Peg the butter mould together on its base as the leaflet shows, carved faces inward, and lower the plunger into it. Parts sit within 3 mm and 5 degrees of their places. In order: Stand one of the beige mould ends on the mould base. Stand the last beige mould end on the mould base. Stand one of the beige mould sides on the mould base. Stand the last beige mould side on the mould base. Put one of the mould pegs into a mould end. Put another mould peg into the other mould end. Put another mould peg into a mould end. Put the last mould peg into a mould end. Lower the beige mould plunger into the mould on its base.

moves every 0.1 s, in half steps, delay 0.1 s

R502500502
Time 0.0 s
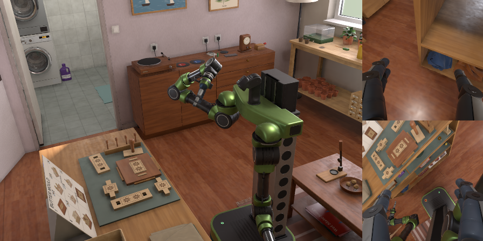C528 R513707701457588483517527595126t500425646i512574647m488574647e484715766 L555872510453573450431504572126t500575645i512426647m488426647e595835611

R502498502 L502498500
R502492500e498494496 L502492500e500494500
R502484500e498486496 L502484500e500486500
R502476500e498478496 L500476500e500476500
R502470502e498470498 L500468500e500468500
R502462502e498462498 L500462500e500460500
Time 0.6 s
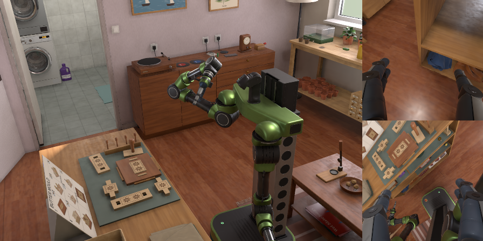C528 R513704701457588483517527595126t500425646i512574647m488574647e484713766 L555870510453573450431505572126t500575645i512426647m488426647e595833611

R504454502e498454498 L502454500e500454500
R504446502e498448496 L502446502e500450500
R502438502e500442496 L502438502e500448500
R502434502e499440494 L500434502e500448500
R502440502e498444496 L500440500e500448498
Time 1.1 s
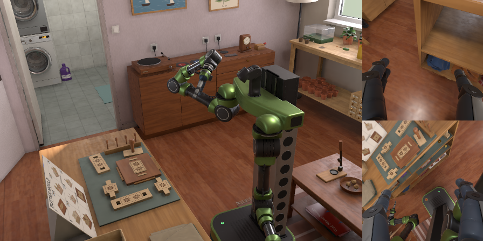C528 R513693701457588483517527595126t500425646i512574647m488574647e484703766 L555858510453573450431505572126t500575645i512426647m488426647e595823611

R502444500e498446496 L500444500e500448498
R502448500e498450496 L502448500e500448500
R502448502e498450496 L502448500e500448500
R502450502e498452498 L502450500e500448500
R502450502e498450498 L500448500e500448500
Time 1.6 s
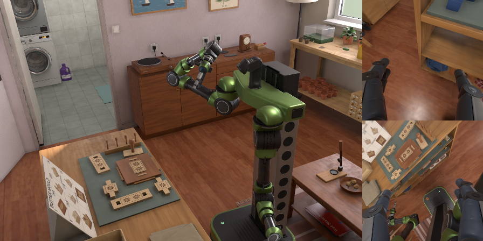C528 R513681701457588483517527595126t500425646i512574647m488574647e485691765 L555847510453573450431505572126t500575645i512426647m488426647e595812611

R504448502e498448496 L500446502e500448500
R504448502e498450496 L500448502e500448500
R502448502e498450496 L502450502e500448500
R502448502e496450496 L502448500e500448500
R502448502e496450496 L502448500e500448500
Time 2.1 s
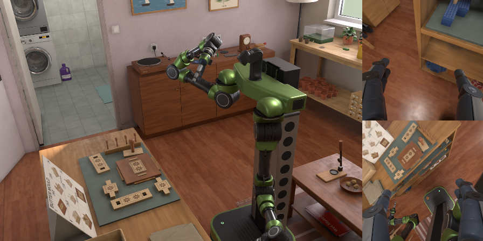C528 R513670701457588483517527595126t500425646i512574647m488574647e485680766 L555836510453573450431505572126t500575645i512426647m488426647e595801611

R502448502e496450496 L502448500e500448500
R502446502e498448496 L502446500e500448500
R502446502e498448496 L502446500e500448500
R504448502e498448496 L500446500e500448500
R504450502e496450496 L500448502e500448500
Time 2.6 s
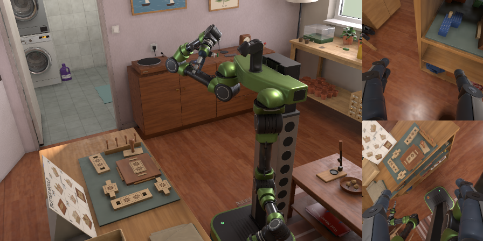C528 R513659701457588483517527595126t500425646i512574647m488574647e485668766 L555824510453573450431505572126t500575645i512426647m488426647e595789611

R504446502e498448496 L500446502e500448500
R502446502e495450494 L502446502e500448500
R502448502e495450494 L502448500e500448500
R502448502e495450494 L502446500e500448500
R502448502e496450496 L502448500e500448500
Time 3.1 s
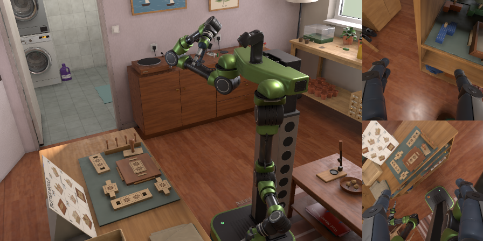C528 R513647701457588483517527595126t500425646i512574647m488574647e485657766 L555813510453573450431505572126t500575645i512426647m488426647e595778611

R504446502e498448496 L500446500e500448500
R504448502e498450496 L500448502e500448500
R504448502e498450496 L500448502e500448500
R502448502e495450494 L502448502e500448500
R502448502e495450494 L502448500e500448500
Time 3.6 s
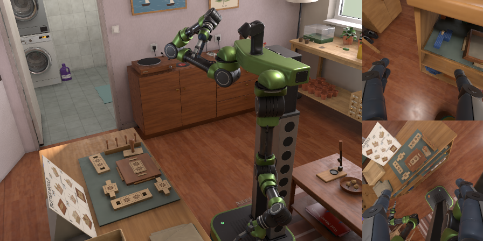C528 R513636701457588483517527595126t500425646i512574647m488574647e485646766 L555802510453573450431505572126t500575645i512426647m488426647e595767611

R502448502e495450494 L502448500e500448498
R502448502e498450496 L502446500e500448498
R504448502e498450496 L502446500e500448500
R504448502e498450496 L502448500e500448500
R504448502e498450496 L502448502e500448500
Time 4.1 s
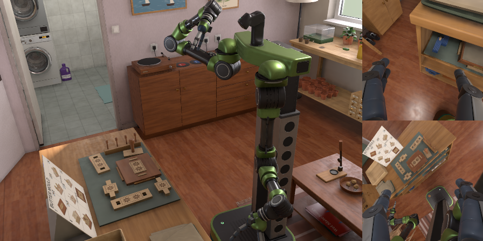C528 R513625701457588483517527595126t500425646i512574647m488574647e485635766 L555790510453573450431505572126t500575645i512426647m488426647e595756611

R502448502e495450494 L502450502e500448500
R502448502e495450494 L502448502e500448500
R502450502e495452494 L500450500e500448500
R504454502e496454496 L500454500e500448500
R504460502e496460496 L502460500e500450500
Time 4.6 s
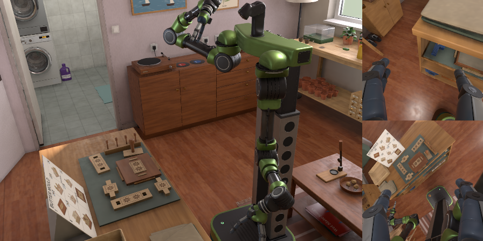C528 R513614701457588483517527595126t500425646i512574647m488574647e485624766 L555780510453573450431505572126t500575645i512426647m488426647e595745611

R504468502e496468496 L502468500e500460500
R502478502e496478496 L502476500e500472500
R502486502
hold
L502496502
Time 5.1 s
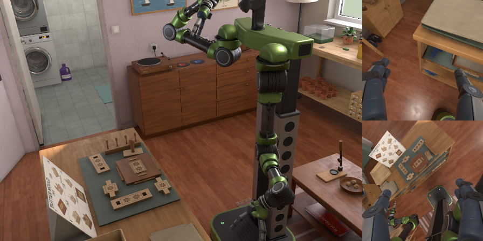C528 R513609701457588483517527595126t500425646i512574647m488574647e484617766 L555774510453573450431504572126t500575645i512426647m488426647e595737611

hold
hold
hold
L483474516502500500500
L465452531506500499500
L444430549510500499500
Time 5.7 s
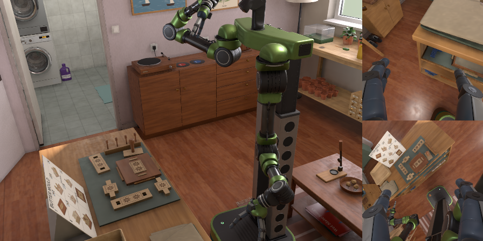C528 R513609701457588483517527595126t500425646i512574647m488574647e484617766 L554772511453573451431504572126t500575645i512426647m488426647e595737611

L433420562512500497500
L426416569514500497500
L422416571514500497500
L420420574516500499500
L419424576516502499500
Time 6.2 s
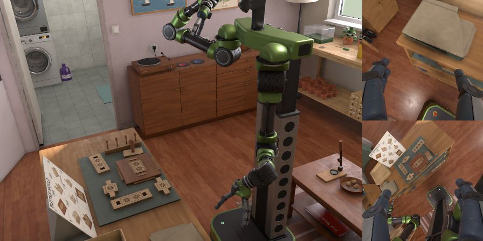C528 R513609701457588483517527595126t500425646i512574647m488574647e484617766 L539756524456579457430500572126t500575645i512426647m488426647e597736615

L417430578516502499500
L413434578516502499500
L411440581516500499500
L409444581518500498500
L413454580518500498500
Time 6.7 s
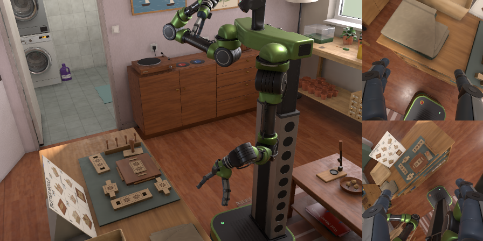C528 R513609701457588483517527595126t500425646i512574647m488574647e484617766 L520741542458584467430493571126t500575645i512426647m488426647e596737612

L417460576516500499500
L428472567514502499500
L439480556512502501500
L461490536
L484494518504500502500
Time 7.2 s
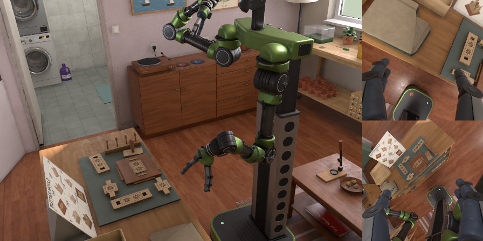C528 R513609701457588483517527595126t500425646i512574647m488574647e484617766 L503735557459588476430487570126t500575645i512426647m488426647e591736607

hold
L502498500
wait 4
L504498500
hold
hold
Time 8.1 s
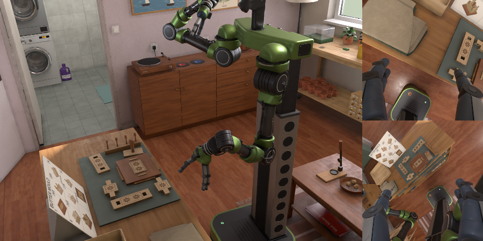C528 R513609701457588483517527595126t500425646i512574647m488574647e484617766 L502734558459588477430486570126t500575645i512426647m488426647e590736606

hold
hold
B507496500
B518488500
B530480500
B539474500
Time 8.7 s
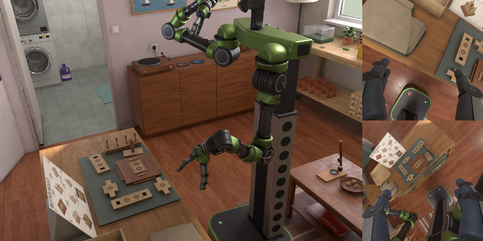C528 R510608702456588483517527595126t500425646i512574647m488574647e480617766 L498734559458588477430485570126t500575645i512426647m488426647e586736607

B546469500
B549467500
B548468500
B544471500
B536476500
